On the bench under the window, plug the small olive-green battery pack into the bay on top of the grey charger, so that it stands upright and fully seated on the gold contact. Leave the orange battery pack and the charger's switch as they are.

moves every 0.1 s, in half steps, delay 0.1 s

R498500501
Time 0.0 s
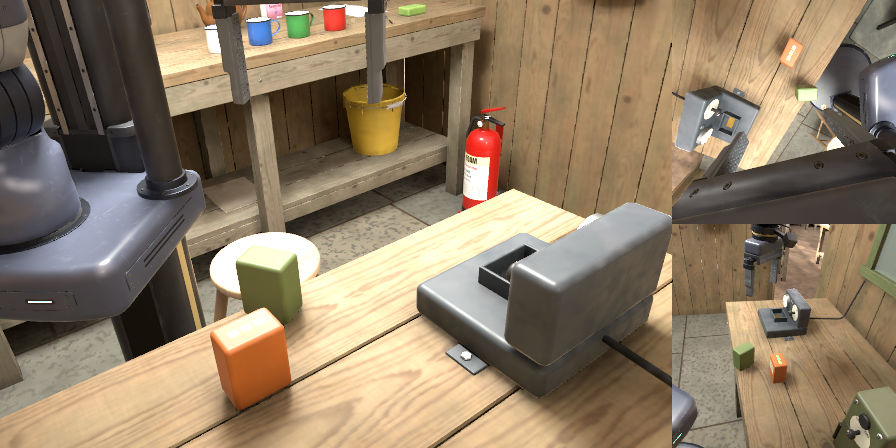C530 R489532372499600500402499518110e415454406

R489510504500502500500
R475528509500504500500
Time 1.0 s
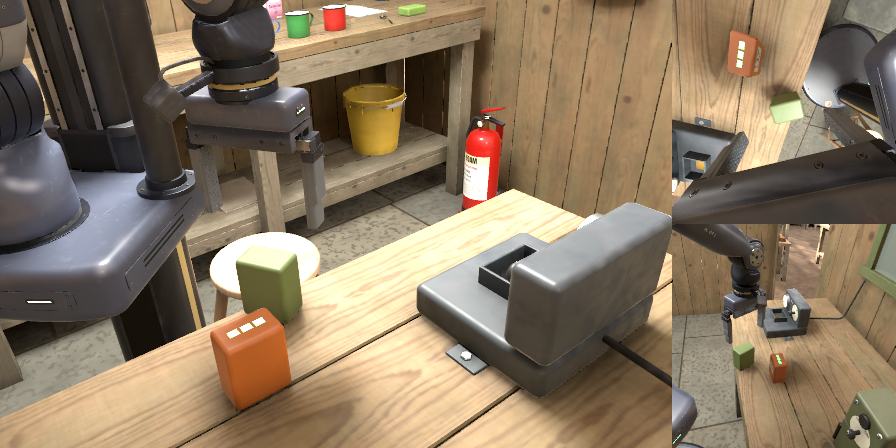C530 R475564378500600500408500539110e414454406

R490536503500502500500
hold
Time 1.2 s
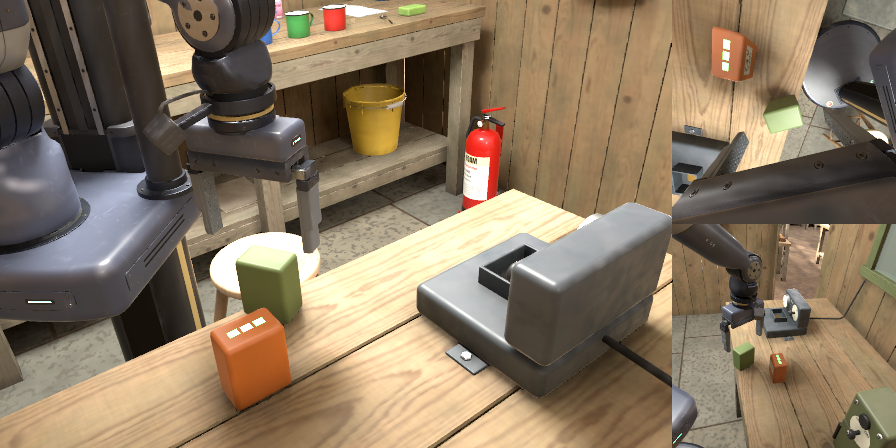C530 R473572379500600500409500541110e417455404

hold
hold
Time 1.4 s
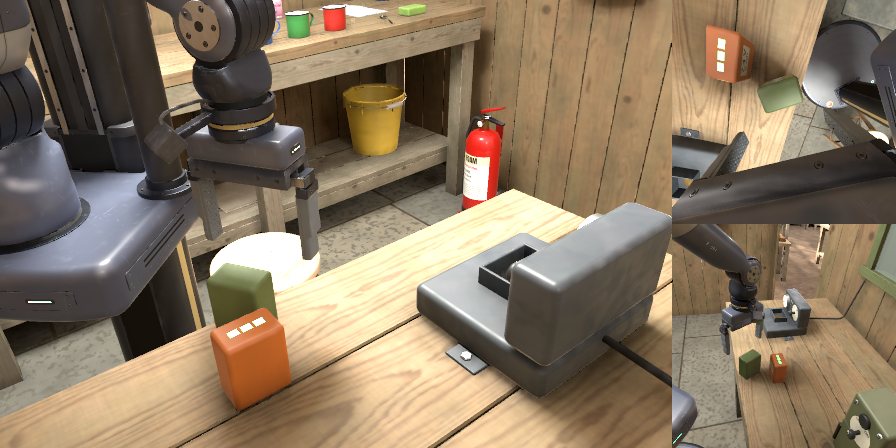C530 R473573379500600500409500541110e418456404

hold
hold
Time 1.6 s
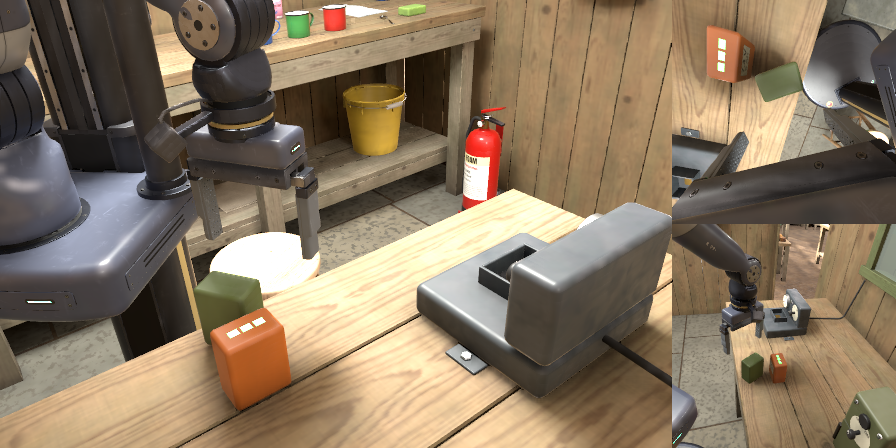C530 R473573379500600500409500541110e418456404

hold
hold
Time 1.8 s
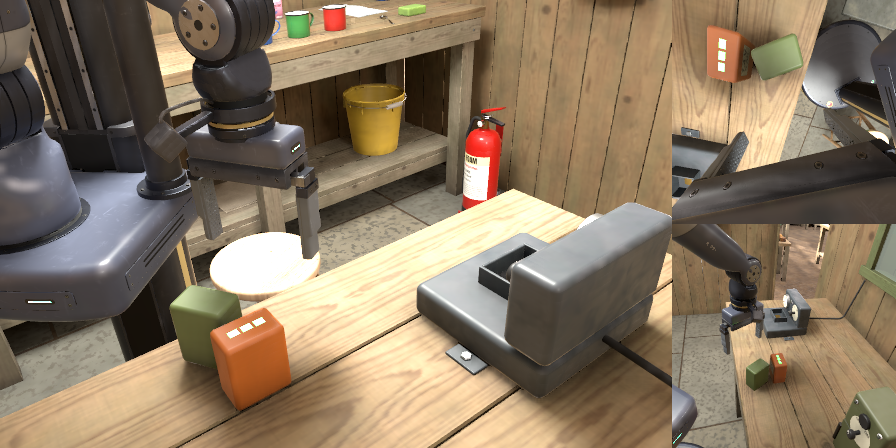C530 R473573379500600500409500541110e418456404

R484500479
R468504459500496500500
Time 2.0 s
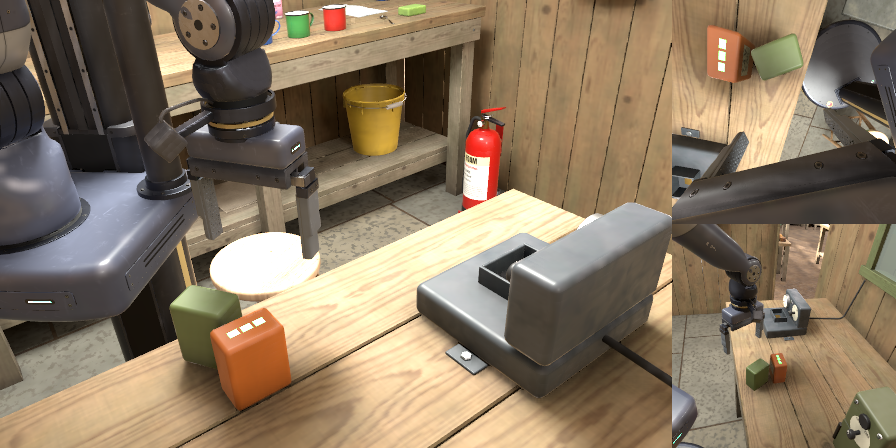C530 R473573378500600500409500541110e418456404

R456512442500494500500
R454522439500492500486
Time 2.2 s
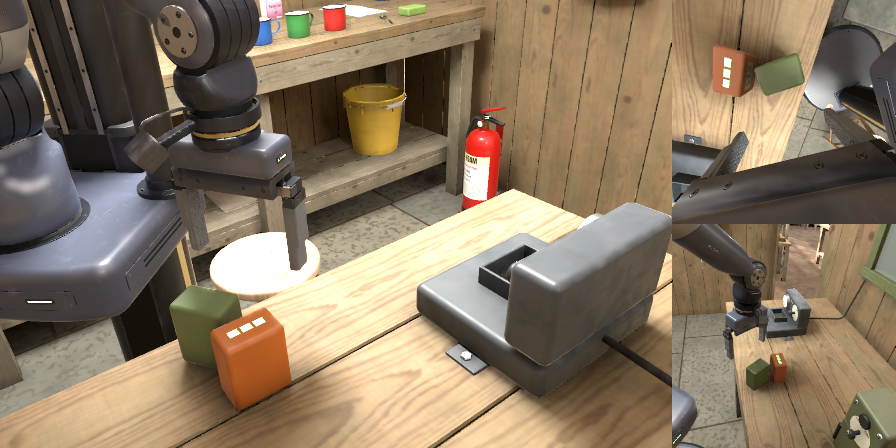C530 R470573374500600500408500540110e417455402

R468542460500492500500
R489560488498494501468
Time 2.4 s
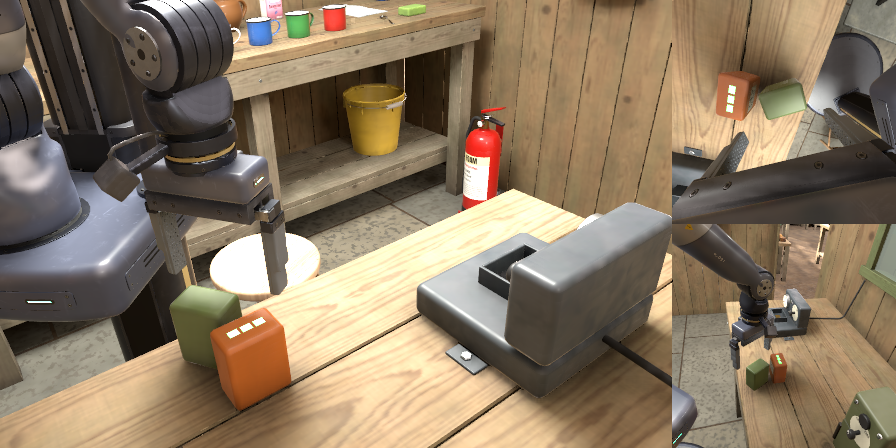C530 R464576366500600501407500537110e416456399

R498558501
R498542501
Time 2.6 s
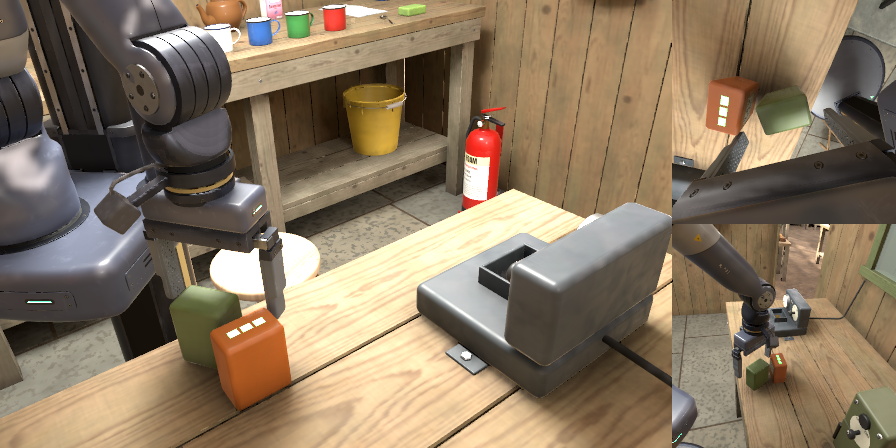C530 R464583366499600500406499535109e420458396

R497520502
hold
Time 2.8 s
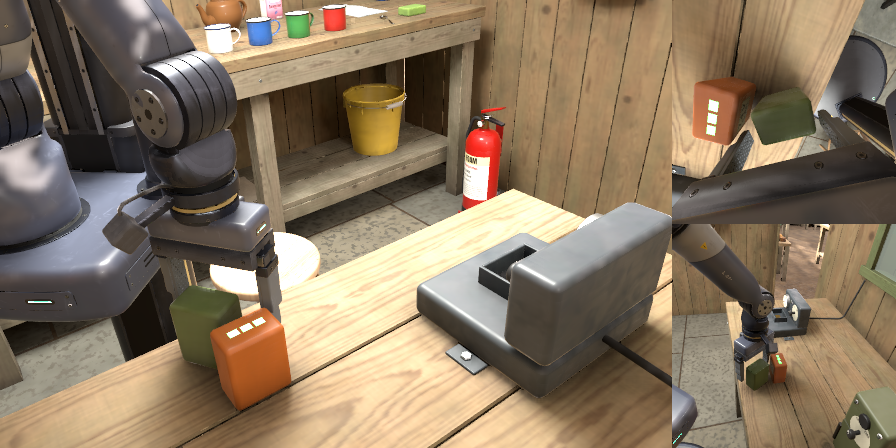C530 R464587366499600500406499535091e423460394

hold
R500498500499500498460
